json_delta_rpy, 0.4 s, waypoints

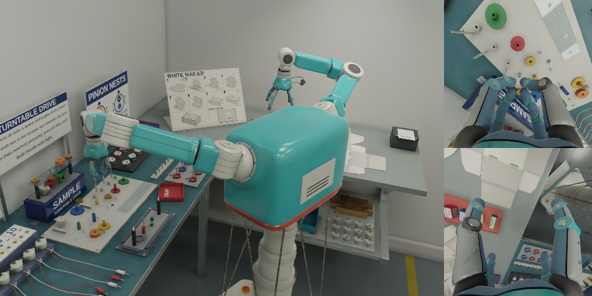R 341 -375 243, 1 1 -100, 0 100 1, 126, tips 0 -73 123, 72 0 123, 0 72 123, -72 0 123. L 546 429 103, -1 0 -100, -83 -56 1, 13, tips 0 13 123, 13 0 123, 0 -13 123, -13 0 123. Base. Camera -705 1066 925, 62 -64 -46, -70 -71 5

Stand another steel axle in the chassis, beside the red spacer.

{"right": {"position": {"x": -0.1, "y": 0.0, "z": 0.0}}, "left": {"position": {"x": 31.4, "y": -0.1, "z": -6.5}, "rotation": {"roll": 0.2, "pitch": -0.4, "yaw": 0.1}, "grip": 0.11, "thumb": {"thumb_x": 0.0, "thumb_y": 0.1, "thumb_z": 0.0}, "index": {"index_x": 0.2, "index_y": 0.0, "index_z": -0.2}, "middle": {"middle_x": 0.0, "middle_y": -0.4, "middle_z": 0.2}, "ring": {"ring_x": -0.2, "ring_y": 0.0, "ring_z": -0.2}}}
